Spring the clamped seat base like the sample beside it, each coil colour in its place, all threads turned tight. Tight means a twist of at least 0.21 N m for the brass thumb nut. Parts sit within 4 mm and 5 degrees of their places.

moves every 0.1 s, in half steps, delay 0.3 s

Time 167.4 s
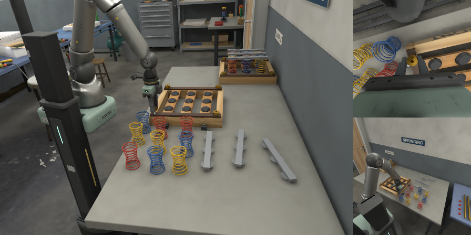C529 R465640522500600499530500595029e415506528

R498506500
hold
hold
R500500498500548500500
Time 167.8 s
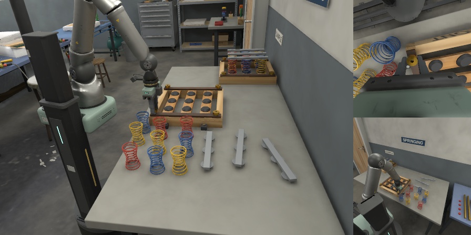C529 R465641522501600500530500595029e416506526

R500500498500596500500
R500500498500614500500
R500500498500616500500
R498500498500616500500
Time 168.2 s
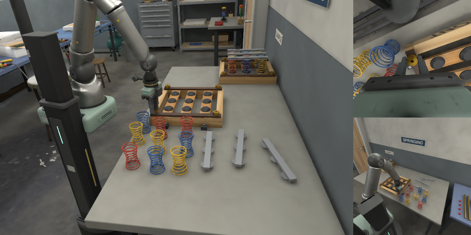C529 R465641522501600500569500572029e416506528

R498500498500616500500
R498500498500616500500
R498500498500616500500
R498500498500616500500
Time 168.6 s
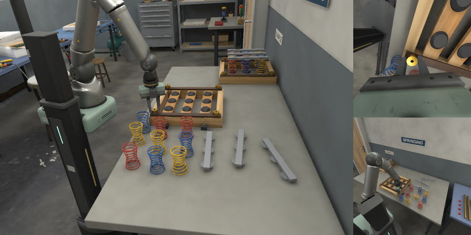C529 R465641522500600500600500504029e418506533

R498500498500616500500
R498500498500616500500
R498500498500616500500
R498500498500616500500
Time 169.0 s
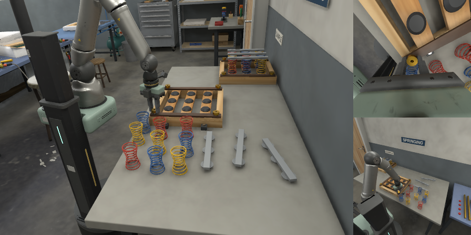C529 R465641522500600500567500426029e419506538

R498500498500616500500
R498500498500616500500
R498500500500616500500
R498500500500616500500
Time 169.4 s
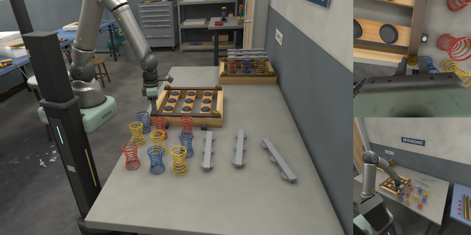C529 R465641522500600500486500401029e421506543

R498500500500616500500
R498500500500616500500
R498500500500614500500
R498500500500614498500
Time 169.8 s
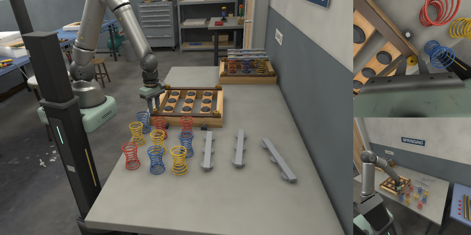C529 R465641522500600500410500457029e423507549

R498500500500616498500
R498500500500616500500e510510532
R498500500500614500500
R498500500500614500500
